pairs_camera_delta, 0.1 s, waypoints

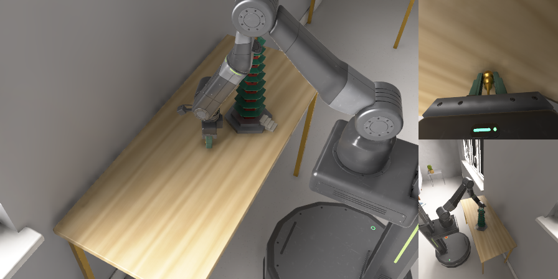R -1 6 1530, 0 67 74, -4 -74 67, 24. Base. Camera 1852, 0 -67 -74

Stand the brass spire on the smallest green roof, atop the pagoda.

position x=+0 y=-4 z=-4 grip=-8 | base forward=+0 left=+0 turn_left=+0.0
